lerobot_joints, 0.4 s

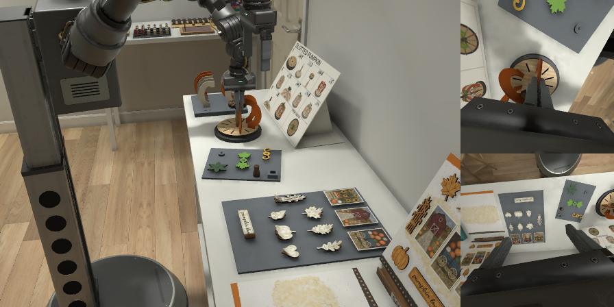R joints 150 40 -134 109 -78 40 146, 453 -358 442, 0 0 -100, 0 100 0, 110. L joints 102 3 -128 86 -53 14 -106, 548 79 126, 0 0 -100, -99 16 0, 3. Torso joints 789. Base. Camera 81 -1386 783, 25 84 -48, 96 -29 -2
{"right_j1.pos": 150.3, "right_j2.pos": 40.2, "right_j3.pos": -133.7, "right_j4.pos": 109.4, "right_j5.pos": -77.8, "right_j6.pos": 40.3, "right_j7.pos": 146.1, "right_grip.pos": 100, "left_j1.pos": 102.2, "left_j2.pos": 3.1, "left_j3.pos": -128.0, "left_j4.pos": 86.3, "left_j5.pos": -53.1, "left_j6.pos": 14.5, "left_j7.pos": -105.5, "left_grip.pos": 3, "t1.pos": 789.0, "forward.pos": 0.0, "left.pos": 0.0, "turn_left.pos": 0.0}

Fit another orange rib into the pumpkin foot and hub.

{"right_j1.pos": 150.2, "right_j2.pos": 40.2, "right_j3.pos": -133.7, "right_j4.pos": 109.3, "right_j5.pos": -77.9, "right_j6.pos": 40.3, "right_j7.pos": 146.1, "right_grip.pos": 100, "left_j1.pos": 102.1, "left_j2.pos": 2.8, "left_j3.pos": -128.2, "left_j4.pos": 85.8, "left_j5.pos": -53.4, "left_j6.pos": 14.8, "left_j7.pos": -105.7, "left_grip.pos": 16, "t1.pos": 788.8, "forward.pos": 0.0, "left.pos": 0.0, "turn_left.pos": 0.0}
